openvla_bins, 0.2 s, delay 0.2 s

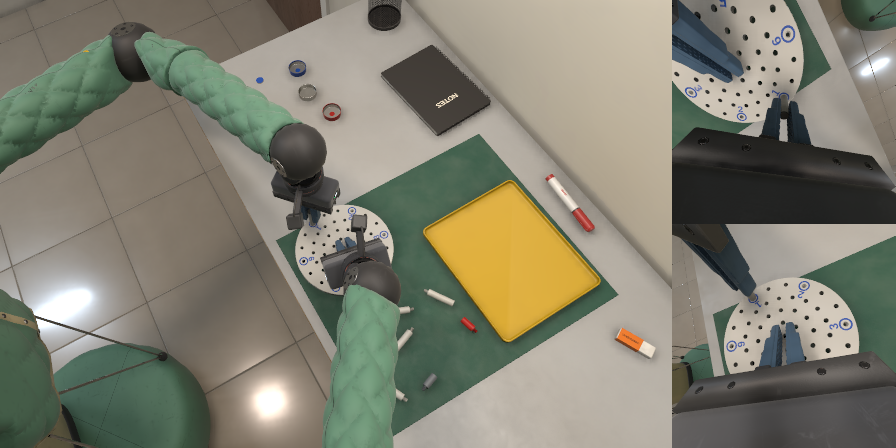R 16 41 997, -19 -29 94, 95 -31 9, 7. L -48 -18 1003, 5 45 89, -93 -30 21, 11. Camera 934, -6 -44 -89

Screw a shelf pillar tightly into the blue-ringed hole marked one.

128 128 128 128 128 128 20 128 128 128 133 166 203 0
